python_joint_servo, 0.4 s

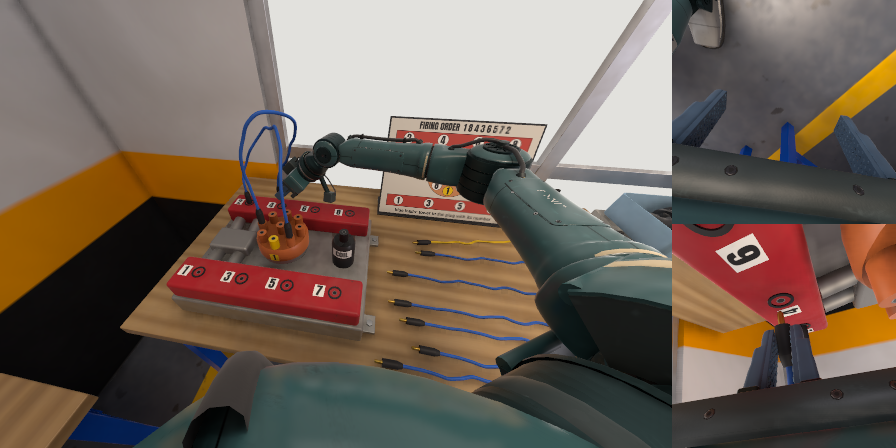R joints 84 32 -90 77 90 -41 -7, 642 -64 957, 46 54 -71, -77 64 0, 14. L joints 4 45 -96 60 -2 -14 96, 53 376 425, -1 -2 -100, 1 100 -2, 110. Torso joints 386. Base. Head -20 43. Camera 107 -28 1319, 69 -25 -68, -34 -94 0
right.servo_j([1.458, 0.552, -1.570, 1.338, 1.576, -0.710, -0.128])
right.gripper.move(0.014)
left.servo_j([0.067, 0.787, -1.684, 1.043, -0.029, -0.238, 1.669])
left.gripper.move(0.110)
torso.move(0.386)
base.move(0.000, 0.000, 0.000)
head.move(-0.350, 0.750)

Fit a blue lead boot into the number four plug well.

right.servo_j([1.450, 0.550, -1.574, 1.341, 1.566, -0.702, -0.121])
right.gripper.move(0.000)
